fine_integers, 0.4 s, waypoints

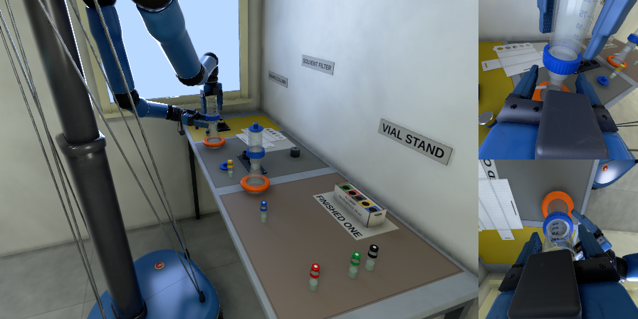R 493 202 996, 0 1 -100, -100 7 0, 76. L 480 220 926, 61 -77 -18, -79 -62 0, 76. Base. Camera -238 -962 1419, 54 71 -46, 79 -61 -2
49275,20177,99605,-21447,22915,100,7624,48001,21967,92641,18512,-8988,15417,7626,0,0,0

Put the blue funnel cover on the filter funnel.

49080,17516,102334,-21749,22669,11,7624,44052,26962,93805,18503,-8997,15411,7626,8,1,3
